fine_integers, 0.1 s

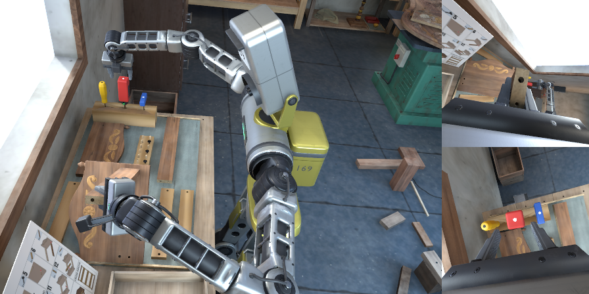R 560 -514 265, -1 -37 -93, -100 3 0, 64. L 464 296 468, 55 -67 -49, -2 -60 80, 18. Base. Camera 282 883 1166, -9 -74 -67, -99 2 11
56049,-51386,26450,19803,-20468,3778,6383,46354,29642,46766,21293,3053,6549,1787,0,0,0

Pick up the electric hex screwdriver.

56023,-51285,26368,19839,-20430,3775,6383,46482,34259,45328,20400,3430,6245,0,20,-2,1
